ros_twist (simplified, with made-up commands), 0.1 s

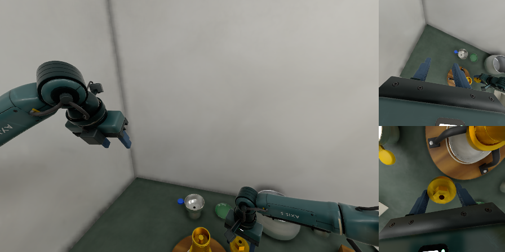R 468 -184 104, -1 1 -100, 58 81 0, 65. L 498 204 494, 59 -3 -81, -5 -100 0, 53. Base. Camera 123 -1 678, 94 -1 -33, -1 -100 0

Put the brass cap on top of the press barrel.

right_twist: {linear: {x: 0.004, y: 0.087, z: 0.214}, angular: {x: 0.00, y: -0.02, z: 0.27}}
right_gripper: {position: 0.055}
left_twist: {linear: {x: 0.000, y: 0.000, z: 0.000}, angular: {x: 0.00, y: 0.00, z: 0.00}}
left_gripper: {position: 0.053}
cmd_vel: {linear: {x: 0.000, y: 0.000}, angular: {z: 0.00}}
